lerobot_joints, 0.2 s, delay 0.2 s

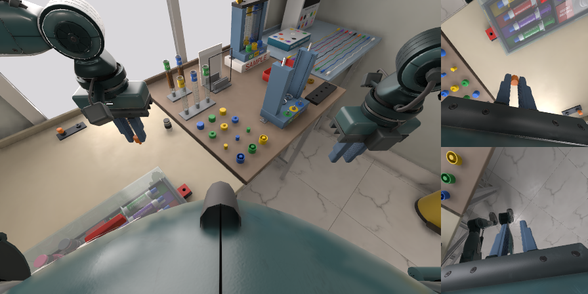R joints 84 71 -75 132 -85 98 61, 328 -264 996, 0 0 -100, 2 -100 0, 22. L joints 117 51 -109 123 105 -83 -109, 368 188 1018, -1 0 -100, -5 100 0, 14. Torso joints 393. Base. Head 0 52. Camera 104 0 1314, 62 0 -79, 0 -100 0
{"right_j1.pos": 83.6, "right_j2.pos": 71.1, "right_j3.pos": -74.9, "right_j4.pos": 132.4, "right_j5.pos": -85.4, "right_j6.pos": 97.9, "right_j7.pos": 60.6, "right_grip.pos": 20, "left_j1.pos": 116.6, "left_j2.pos": 51.1, "left_j3.pos": -108.8, "left_j4.pos": 122.9, "left_j5.pos": 105.5, "left_j6.pos": -83.2, "left_j7.pos": -109.1, "left_grip.pos": 13, "t1.pos": 393.3, "forward.pos": 0.0, "left.pos": 0.0, "turn_left.pos": 0.0, "pan.pos": 0.0, "tilt.pos": 52.0}

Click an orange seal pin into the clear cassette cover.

{"right_j1.pos": 83.6, "right_j2.pos": 71.1, "right_j3.pos": -74.9, "right_j4.pos": 132.4, "right_j5.pos": -85.4, "right_j6.pos": 97.9, "right_j7.pos": 60.5, "right_grip.pos": 20, "left_j1.pos": 110.2, "left_j2.pos": 38.8, "left_j3.pos": -106.1, "left_j4.pos": 128.6, "left_j5.pos": 101.1, "left_j6.pos": -77.8, "left_j7.pos": -130.5, "left_grip.pos": 0, "t1.pos": 393.2, "forward.pos": 0.0, "left.pos": 0.0, "turn_left.pos": 0.0, "pan.pos": 0.0, "tilt.pos": 51.8}
